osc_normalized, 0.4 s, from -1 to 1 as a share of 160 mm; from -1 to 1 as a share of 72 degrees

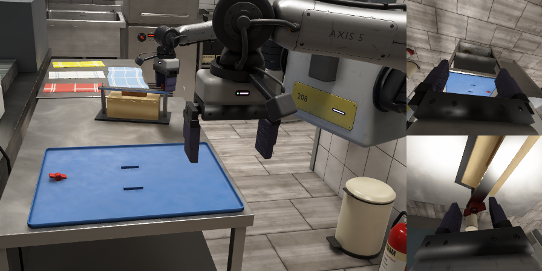R 201 -623 982, 0 0 -100, 5 -100 0, 56. L 592 269 1179, 1 -2 -100, 95 -31 1, 94. Base. Camera 922 684 1415, -52 -76 -39, -84 55 6

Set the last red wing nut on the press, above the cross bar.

[0.019, 0.013, 0.153, 0.001, -0.004, 0.011, -0.19, 0.000, 0.000, 0.000, 0.000, 0.000, 0.000, -1.00, 0.000, 0.000, 0.000]
